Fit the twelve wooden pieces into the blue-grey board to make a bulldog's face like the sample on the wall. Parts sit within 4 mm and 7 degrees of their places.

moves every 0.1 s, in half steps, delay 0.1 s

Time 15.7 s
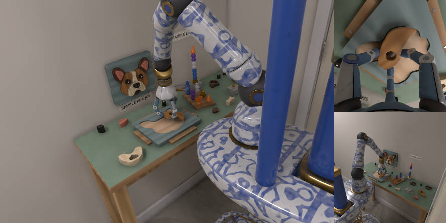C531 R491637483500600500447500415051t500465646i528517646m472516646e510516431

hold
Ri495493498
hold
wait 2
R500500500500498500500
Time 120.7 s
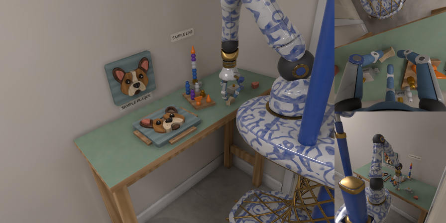C531 R563636508500600500401500517036t500473647i523513646m478513647e560509459

R500524500e486512515
R500518500
R500512500
hold
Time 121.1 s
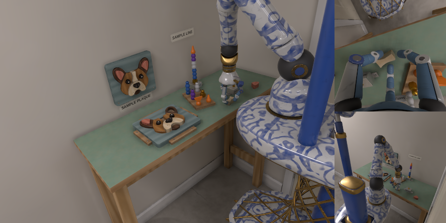C531 R563641508500600500401500517036t500473647i523513646m478513647e557511463

hold
R500500500
hold
Rt500503500i498499500m502498500
Rt500508500i493496500m507496500
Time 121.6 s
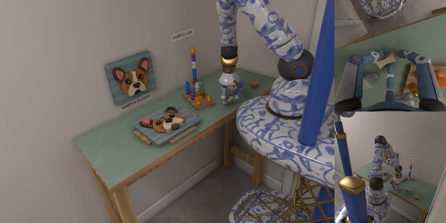C531 R563642508500600500401500517036t500474647i523513646m478513647e557512463

Rt500512500i490494500m510494500
Rt500511500i490494500m510494500
Rt500503499i496498498m504497498
Rt500505497i493496496m508495496
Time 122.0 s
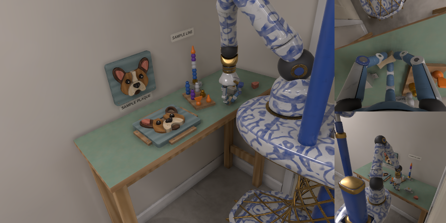C531 R563642508500600500401500517018t500484647i515509647m485509648e557512463

Rt500506496i492495495m509495494
R496492499500502500500t500507497
R489480495500508500500m509495496
R470460489500518500500m508495496
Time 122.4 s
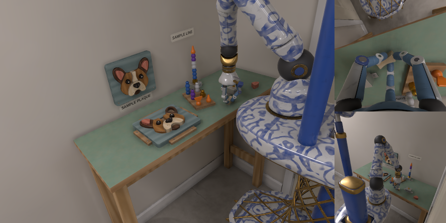C531 R562641508500600500402500518016t500484646i514508646m486509646e557511463

R450442485500532500500m507494496
R425434477500548500500e496494411
R405436468500560500500e483508404
R391456463500566500500e468526413
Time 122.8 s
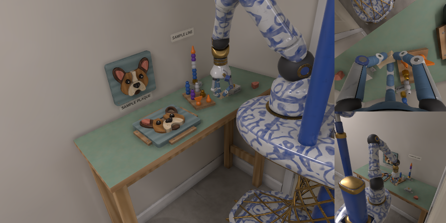C531 R550629504500600500410500544016t500484646i514508646m486508646e557509449

R388478462500570500500
R385492464500572500500
R385498464500572500500
R388502462500572502500e450562450
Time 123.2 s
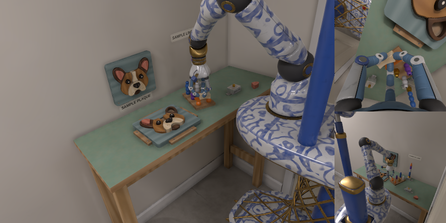C531 R526624496501600500444501583016t500484646i514508646m486508646e549517432

R388502462500572502500
R386502462500572502500
R387502464500572502500
R393506466500568502500e463564481
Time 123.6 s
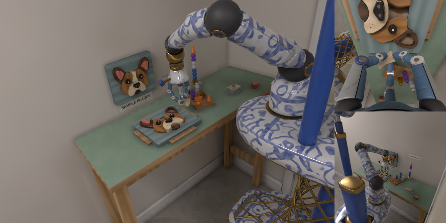C531 R502624489501600500493500600016t500484646i514508646m486508646e539530423

R403512468500562502500
R426520475500548502500
R450526485500532502500
R473526492500518502500
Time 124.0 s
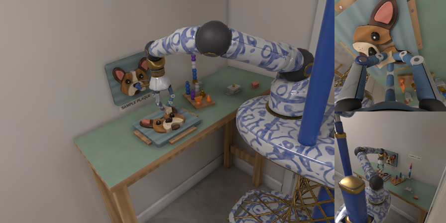C531 R484626483501600500533500595016t500484646i514508646m486508646e532542421

R487522495500508502500
R496512499
Rt500507497i493497497m507493496
hold
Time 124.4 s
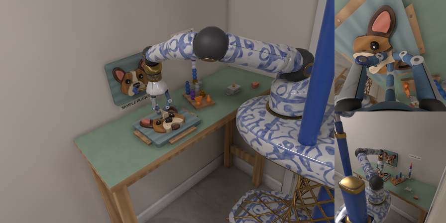C531 R481630482501600500538500592016t500484646i514508646m486508646e530546422

hold
hold
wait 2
R500502500500498500500
R500506500500492500500
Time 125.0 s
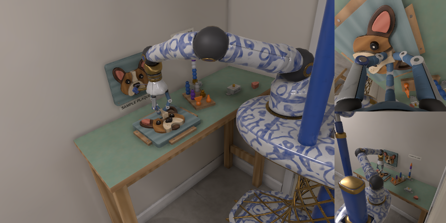C531 R481630482500600500538500593016t500484646i514508646m486508646e530546422

R500508500500490500500
R502506500
R502506500
R500510500i494496498
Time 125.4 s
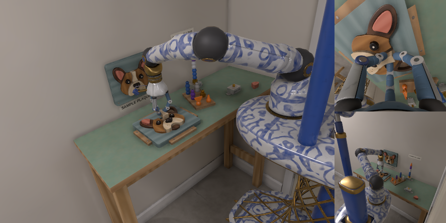C531 R481631482500600500533500594016t500484646i514508646m486508646e530546422

R500512500
R500510500
R500510500
R500510500
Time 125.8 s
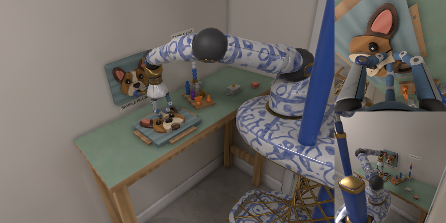C531 R481634482501600500533500594016t500484646i514508646m486508646e529547422

R500510500
R502510500
R502510500e497512495
Re499508496
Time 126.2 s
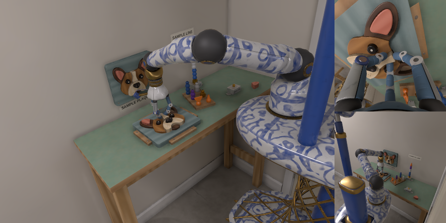C531 R481636482500600500533500594016t500484646i514508646m486508646e529548422

R500502500
hold
hold
R500500500t500504498i497498498m504497498
Rt500499500i499500500m501500500
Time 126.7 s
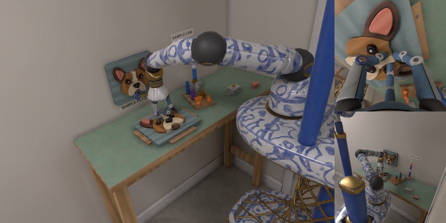C531 R481637482500600500533500594016t500484646i514508646m486508646e529549422

Ri501500500m499500500
Rt500498500i502501500m498501500
Rt500498500i502501500m498501500
Rt500497500i503502500m497501500
